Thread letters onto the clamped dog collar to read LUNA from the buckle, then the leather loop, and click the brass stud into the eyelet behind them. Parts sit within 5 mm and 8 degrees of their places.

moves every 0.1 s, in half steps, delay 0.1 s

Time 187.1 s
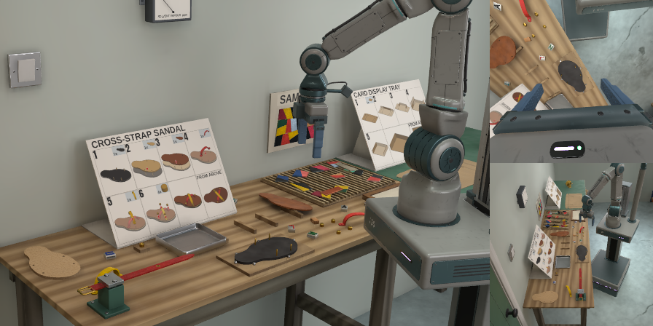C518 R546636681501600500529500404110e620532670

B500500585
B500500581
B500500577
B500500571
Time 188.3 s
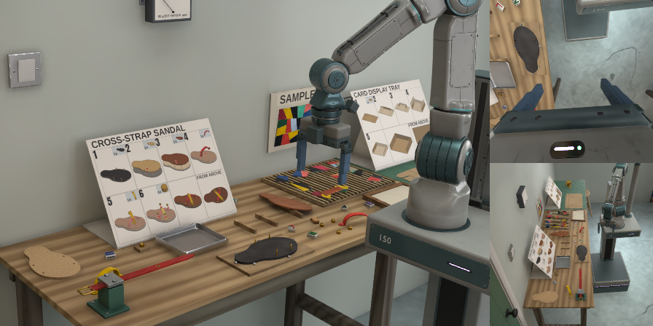C518 R550636636501600501573500431110e621532662

B501500506
B507500501
B519500499
B533500499
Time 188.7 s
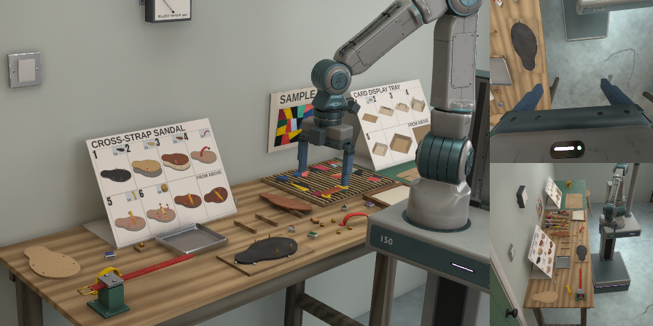C518 R550636634500600501574500433110e619532660

B545500499
B555500499
B562500499
B567500499
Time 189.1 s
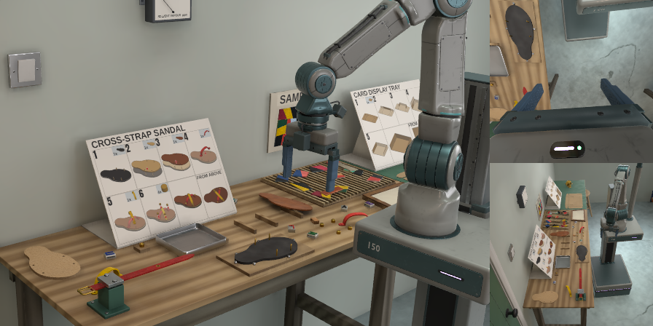C518 R537636620500600501574500433110e605532645

B569500499
B569500499
B565500499
B559500499
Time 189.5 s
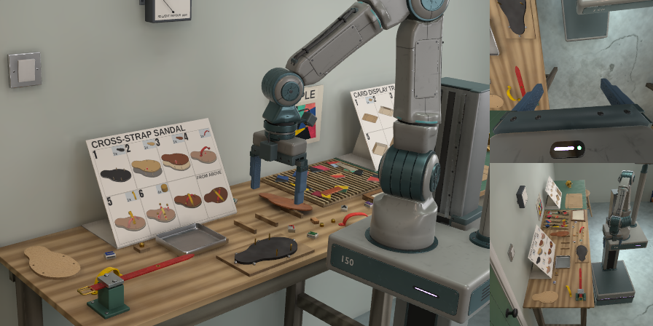C518 R518636599501600501574500432110e586532625

B550500500
B539500500
B526500500
B513500500
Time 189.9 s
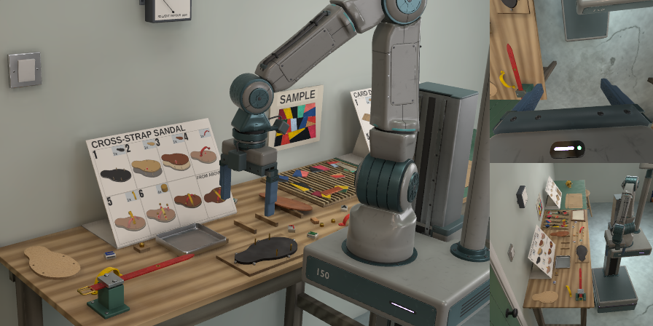C518 R505636585501600501574500432110e575532612

B503500497
B499500491
B499500483
B500500474
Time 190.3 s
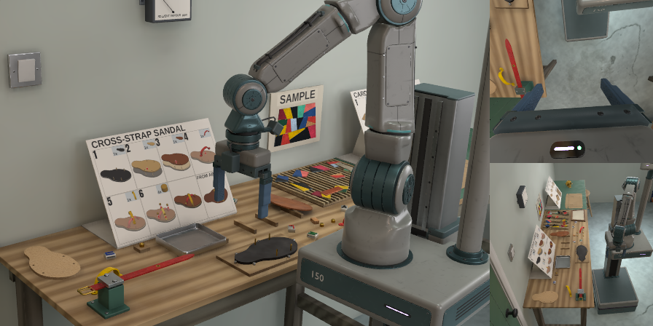C518 R504636586501600501573500431110e574532612

B500500466
R499500502 B500500458
B500500451
R499500502 B500500445
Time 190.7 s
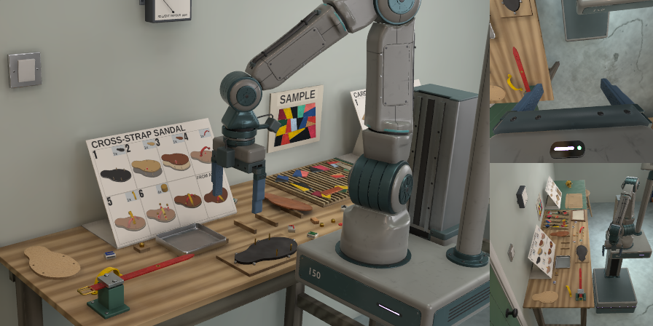C518 R501636593501600501567500426110e574532613

B500500439
B500500433
B500500427
B500500423
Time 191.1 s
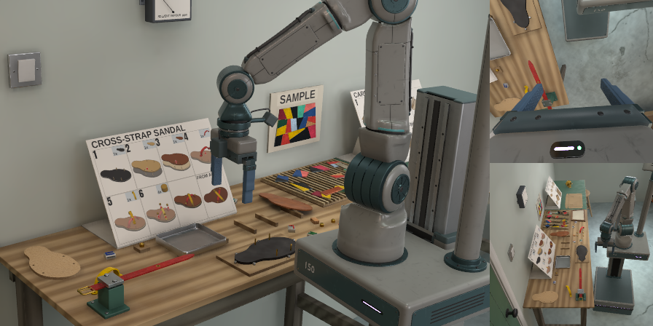C518 R498636610501600501551500414110e574532616

B500500419
B500500415
B500500412
B500500410
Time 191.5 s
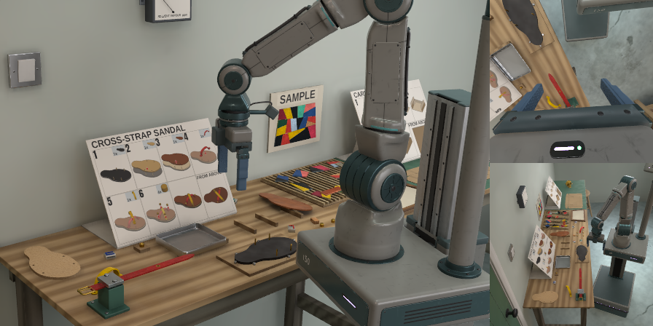C518 R499636630501600500531500405110e574532620

B500500409
B500500408
R500500502 B500500408
B500500409
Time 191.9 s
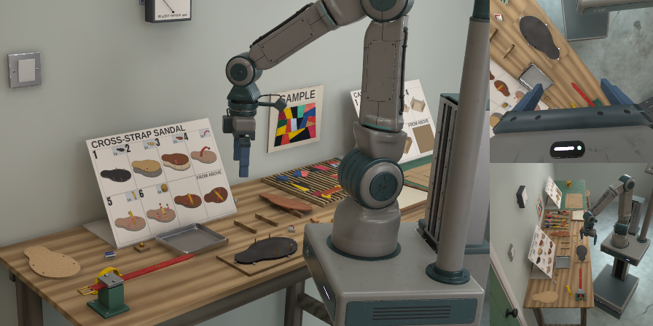C518 R505636652501600500506500400110e575532623

B500500411
B500500414
B500500417
B500500421
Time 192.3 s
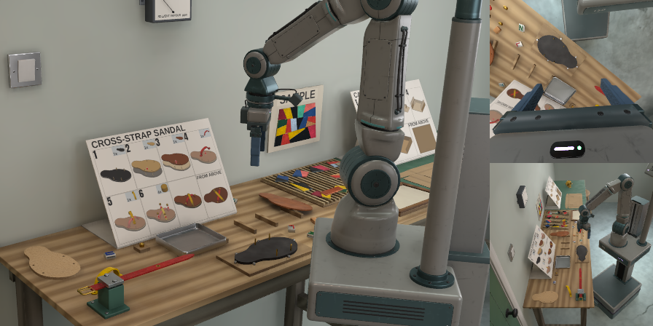C518 R517636672501600500481500402110e577532626

B500500425
B500500431
R499500498 B500500436
B500500443
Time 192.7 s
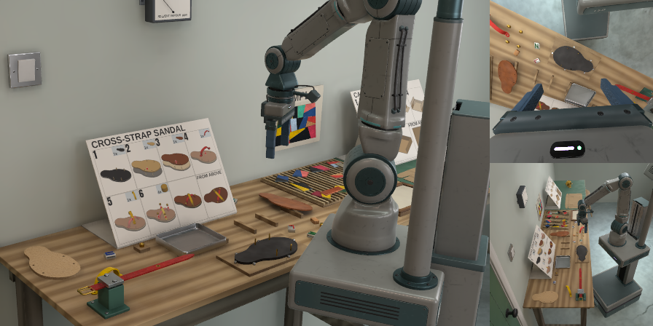C518 R529636685501600500462500408110e579532628

B500500449
B500500457
B500500464
B500500472
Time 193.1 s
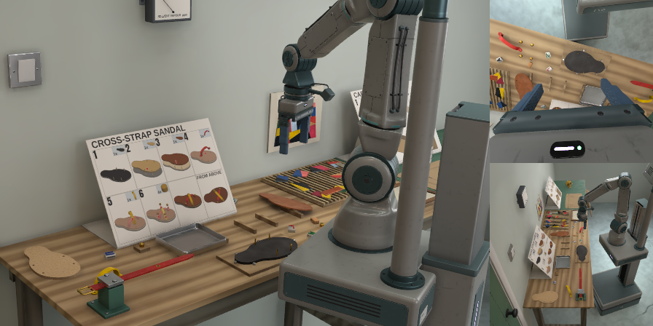C518 R539636692501600500449500414110e581532629

B500500480
R499500499 B500500488
hold
hold
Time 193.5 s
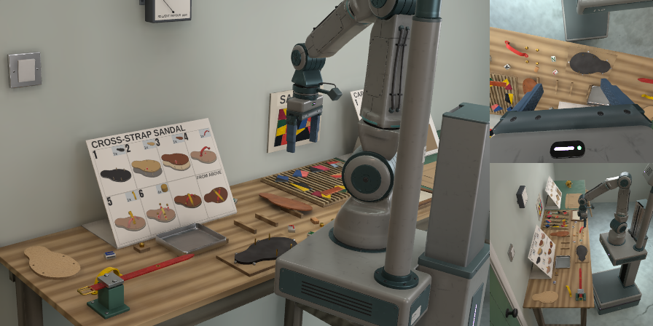C518 R543636695501600500445500417110e581532630

hold
R501518508500494500460 B500500500
R497540519502488501460
R494572534502478501460
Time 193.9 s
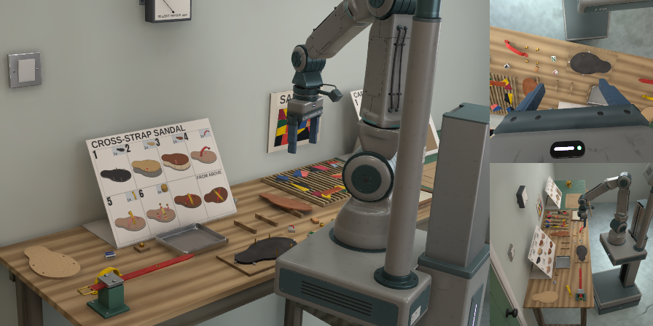C518 R543640696501600500448500415072e577532632

R494598547500468500468
R496618557500464500500
R496624563502462501500
R496626563503460500500
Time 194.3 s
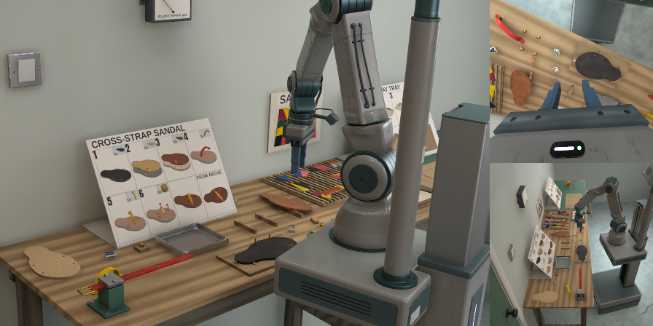C518 R542662707500600499469499405040e550538648

R496626563503460500500
R493622560502460501500
R497614556502464501500
R498588543502472501500
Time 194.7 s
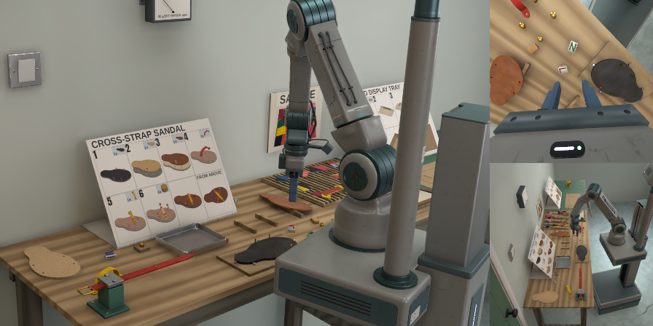C518 R541687718500600499496499400040e540552673

R496558529502480501500
R495526515
hold
hold
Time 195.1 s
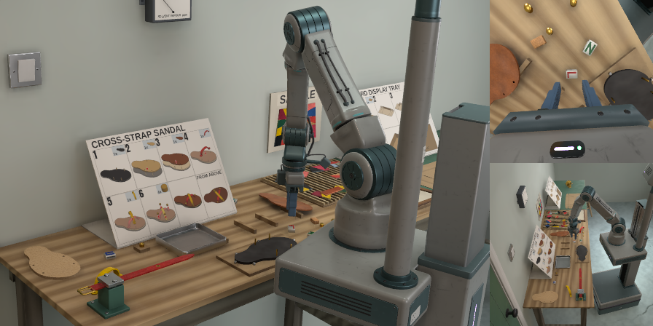C518 R541695722500600500505500400040e540558680

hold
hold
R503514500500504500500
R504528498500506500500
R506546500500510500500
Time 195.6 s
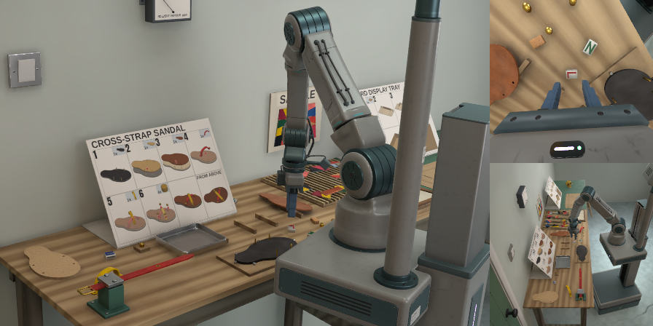C518 R541697722500600500503500400040e540559682

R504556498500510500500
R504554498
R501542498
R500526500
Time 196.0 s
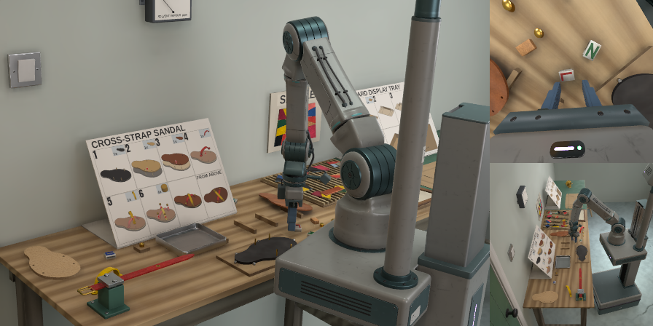C518 R542708722500600500498500400040e541566689

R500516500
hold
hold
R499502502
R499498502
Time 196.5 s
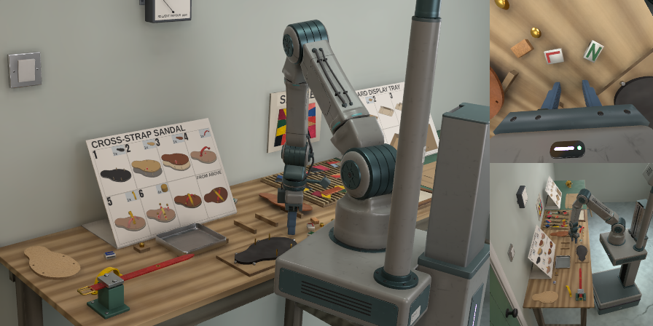C518 R542709721500600499498499400040e540567690

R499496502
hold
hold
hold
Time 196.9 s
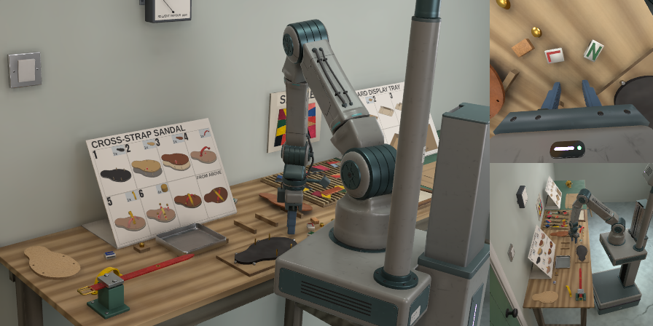C518 R542708722500600500498500400040e541567690

R501490498
R504478501500500500497
R515464505500498500507
R529456509500494500500
R548458515500492500500
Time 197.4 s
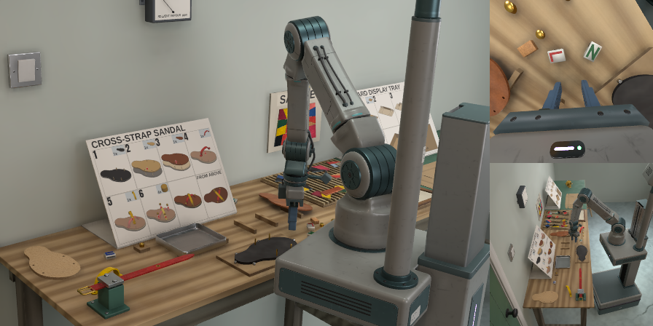C518 R543703722500600500499500400037e543562687

R560470520500490500500
R554486517498490499500
R538498514
R519502506501496498500
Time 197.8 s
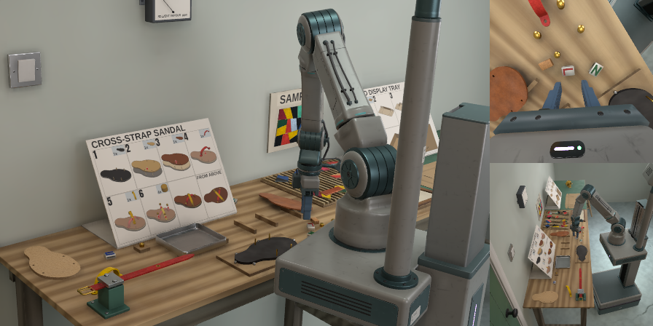C518 R554698726500600499506499400037e550560687

hold
R500500500500500500500
hold
hold
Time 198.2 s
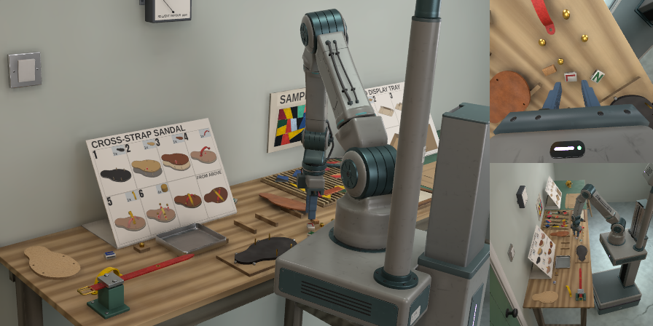C518 R555698726500600500507500400037e550560688

hold
R503508500
R503520500
R503534503
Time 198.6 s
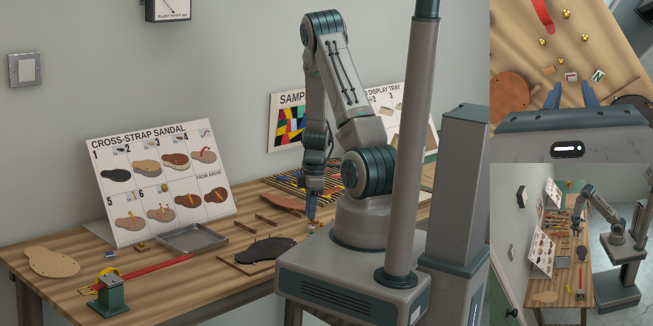C518 R555699726500600500507500400037e551561689

R502544501
R502540501
R500532500
R500520500
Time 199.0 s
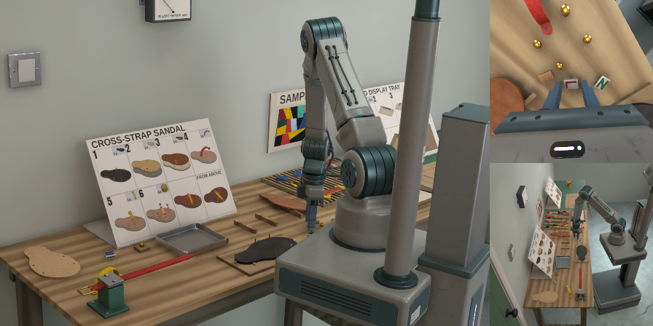C518 R556707727500600499506499400037e552566695

R500512500
hold
hold
R500500500
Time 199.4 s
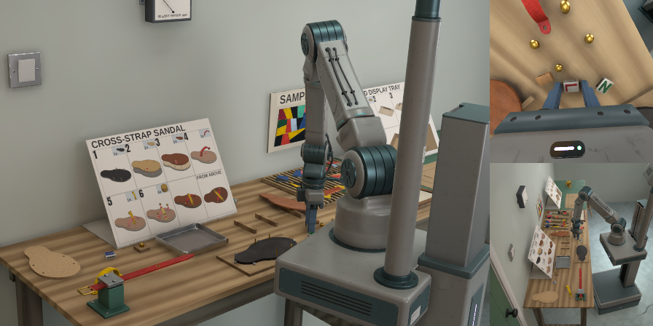C518 R556709727500600499506499400037e552567695

R500496500
Re494496495
hold
hold
hold
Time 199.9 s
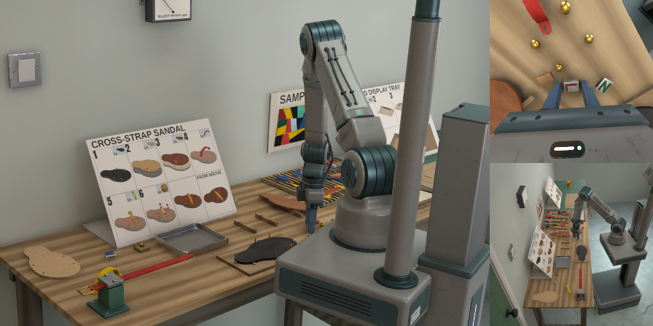C518 R556708726500600500507500400037e551567695

R500500500500500500463
R500500500
hold
hold
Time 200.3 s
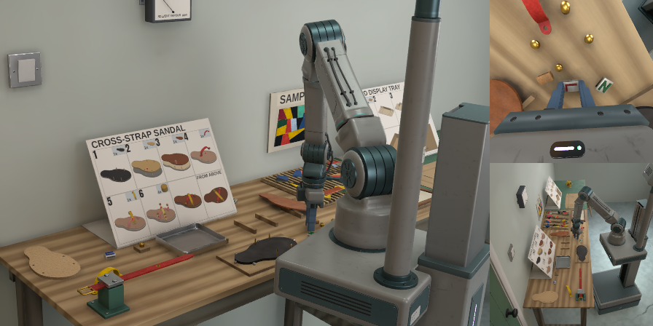C518 R556708727500600500507500400027e551567695

R500498500
R500488500
R500476500
R500456500
R501444498
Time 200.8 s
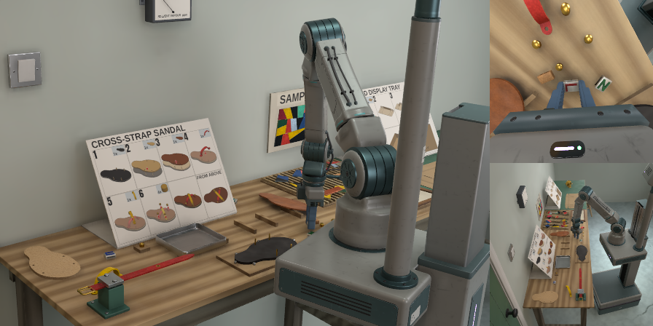C518 R556705727500600500506500400027e551564692

R500448500
R501464498
R500482500
hold
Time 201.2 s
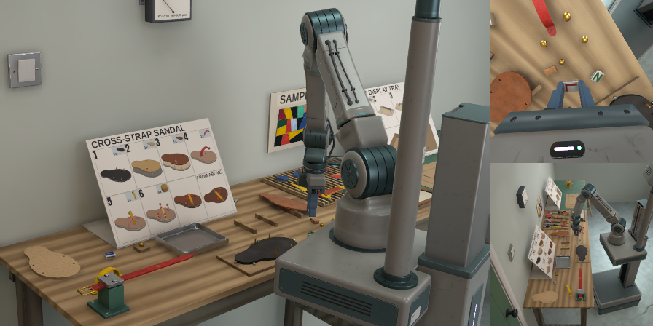C518 R556697727500600500507500400027e550559687

R500500500
hold
hold
R488496487500514500500
R471492470500530500500
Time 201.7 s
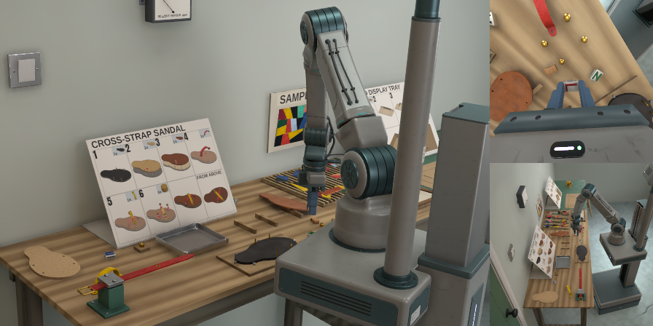C518 R556696726500600500506500400027e550558685

R445486445500554500500
R425482425500574500500
R411486410499588502500e420480421
R405492402499594502500e418488414
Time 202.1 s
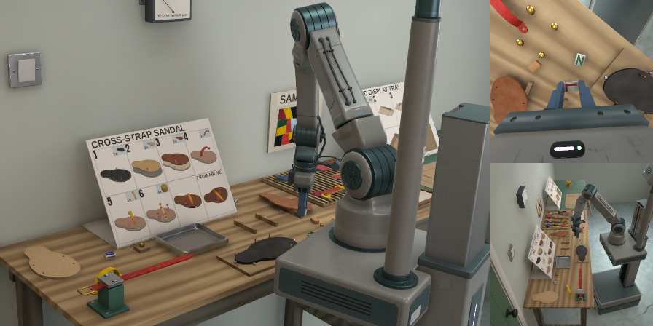C518 R544693714500600500465500406027e538554673

R405498399499598502500e420494410
R405500399499598502500e425498404
R403500401499598502500
R402500400497598500500
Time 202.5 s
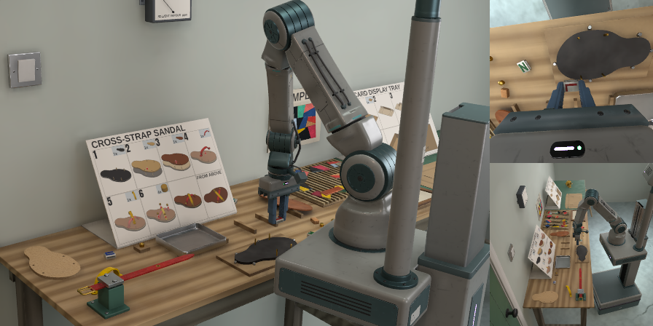C518 R525692694500600500414500449027e522553654

R402500400497598500500
R403500398499598502500
R405500399499598502500
R405502399499598502500e463528368
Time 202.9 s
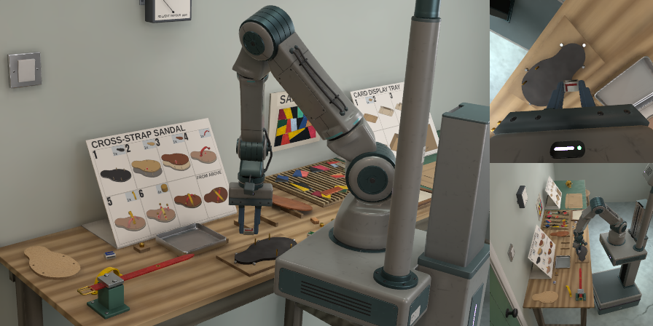C518 R506692674500600500401500515027e512556629

R408506405497590500500e469534373
R415508411498578499500
R432508431500554500500
R450506451499532502500
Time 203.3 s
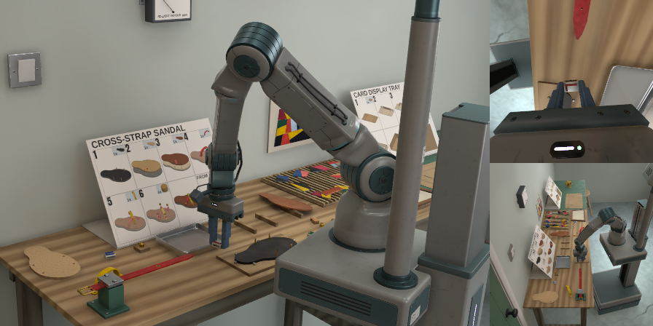C518 R489693656501600500426501567027e507563606

R469504471499514502500
R483502486
hold
R498500499
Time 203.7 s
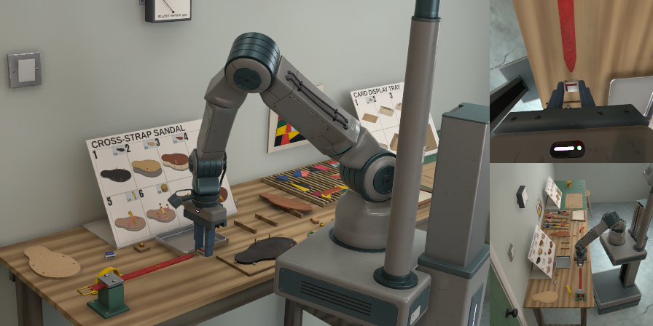C518 R483694650500600500433500574027e507565602

hold
hold
R495500496500502500500
R490500494
R485500490
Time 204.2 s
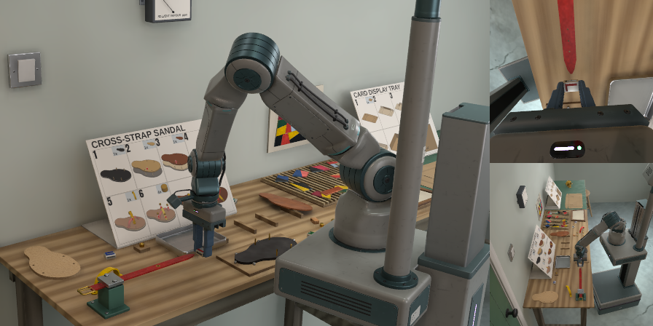C518 R482694650500600500433500575027e507565602

R485500490
R488502492
R494504495
R495504496
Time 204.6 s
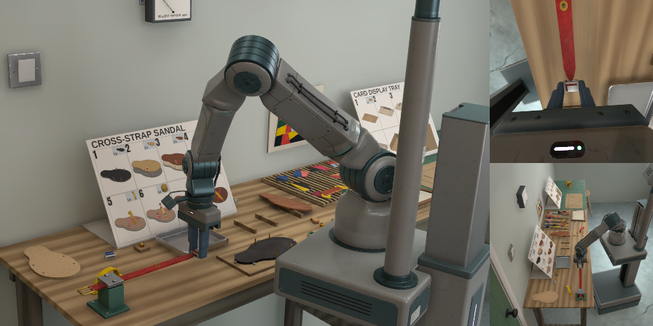C518 R480694648500600500433500575027e507566600

hold
R497506497
hold
hold
R495504493
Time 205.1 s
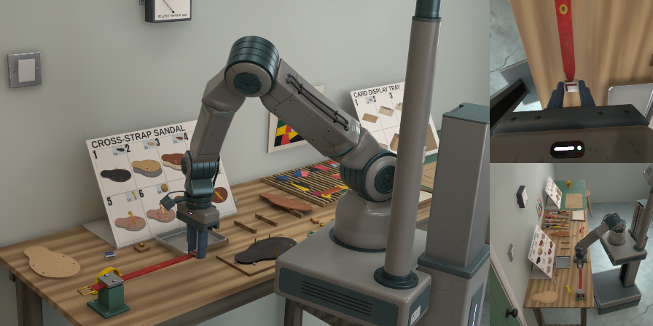C518 R479694648500600500434500575027e507566600

R486502485
R466500468
R447498454
R432498441e499528449
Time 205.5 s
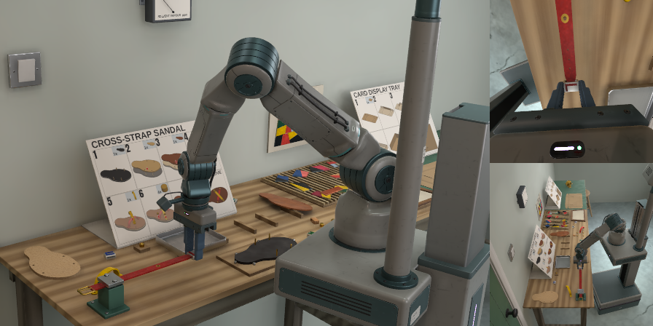C518 R475694643500600500433501575027e507568596

R423498433e497534445
R418498430e498536448
R417498428
R419498428
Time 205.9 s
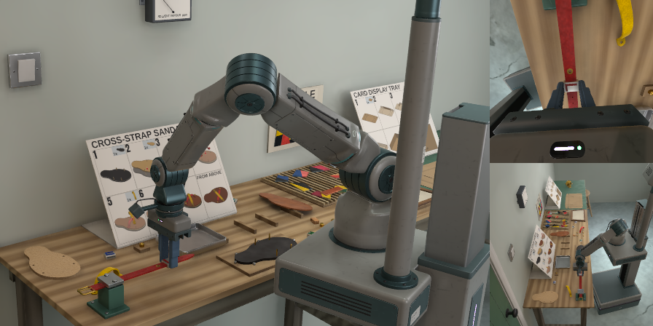C518 R461694632501600500433500575027e506574587

R421498429
R427498437
R438498446
R459496465
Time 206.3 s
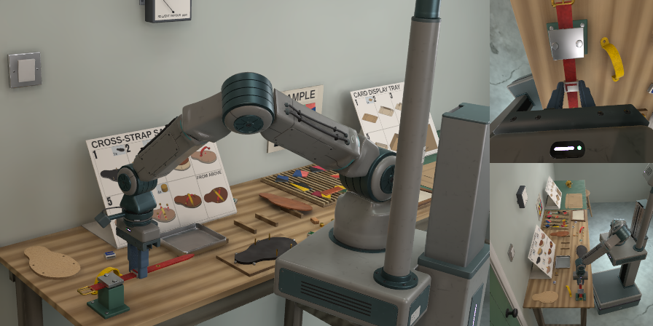C518 R444694616501600500433500575027e504583580

R477496480
R491496492
hold
hold
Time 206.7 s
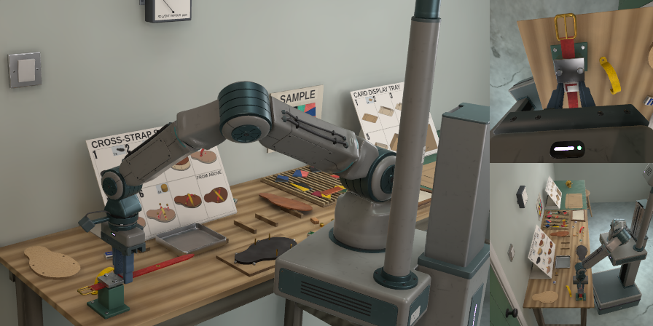C518 R440694613501600500434500575027e504584579

R500498500499500502514
hold
hold
hold
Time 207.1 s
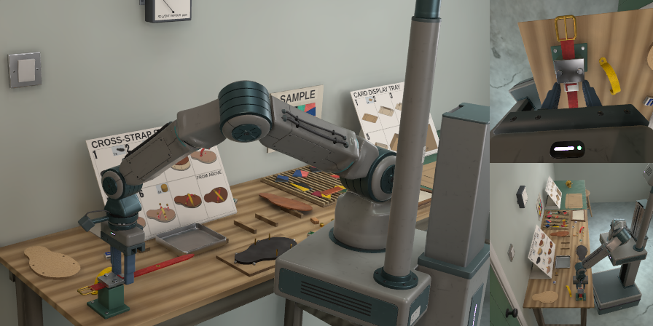C518 R440694612500600499434500575041e504584580

R502498501
R502488501
R500474503e508492494
R495458515500492500500
R491452532501482498500
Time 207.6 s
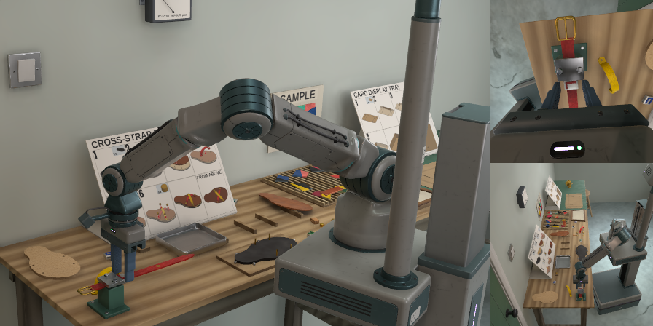C518 R440691613500600499433500574041e505582579

R481466565502462501500
R470488596502442501500
R463512619500428500500
R458526628501420498500
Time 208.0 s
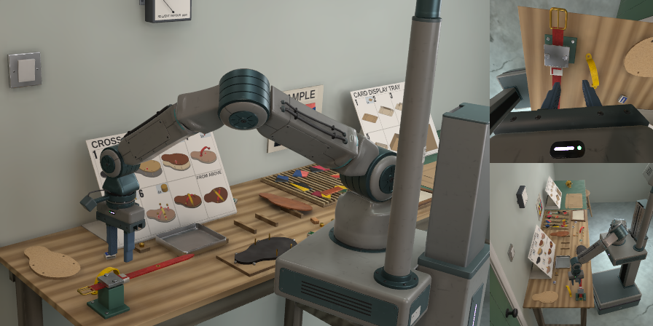C518 R435685627500600500414500551041e499580593

R459534631502418501500
R460536629502418501500e454544606
R462538623502422501500e458552604
R463538613500426500500e468554599
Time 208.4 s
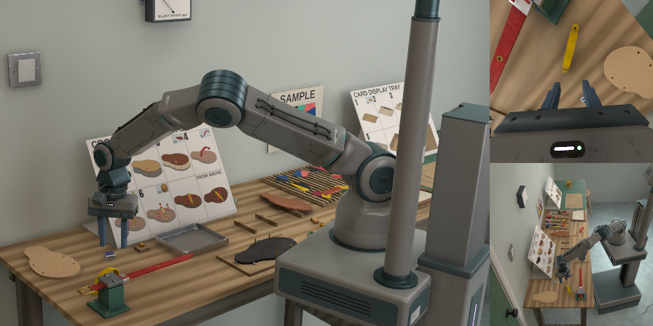C518 R427692653500600500400500497041e489589614

R473530587502444501500
R483522559502462501500
R492510525502480501500
hold
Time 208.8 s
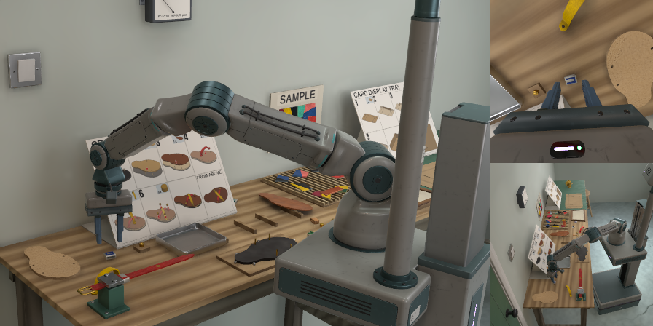C518 R422698669500600500408500462041e486596626

hold
R500498500
hold
R500504500500498500500
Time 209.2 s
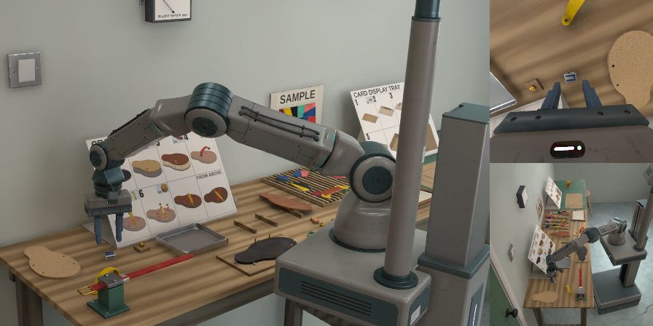C518 R421698669500600500408500460041e486596626

R503514497500494500500
R505528494500492500500
R505540494500492500500
R504542495500492500500
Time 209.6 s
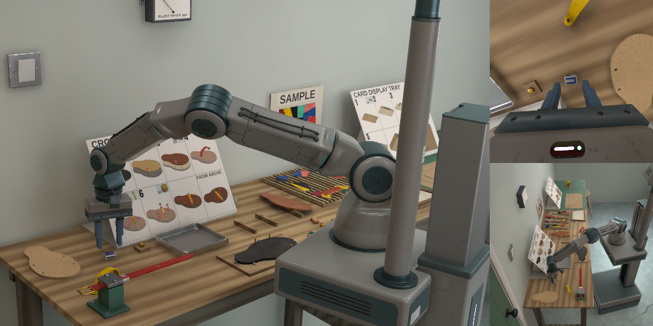C518 R422703668500600500410500456041e485598626

R501538498
R501526498
R498516499
hold
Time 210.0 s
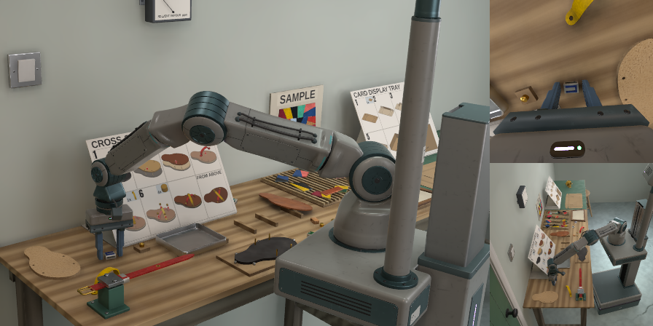C518 R422709668500600500411500454041e484601627

R500502500
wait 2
R500504500
R500506500
hold
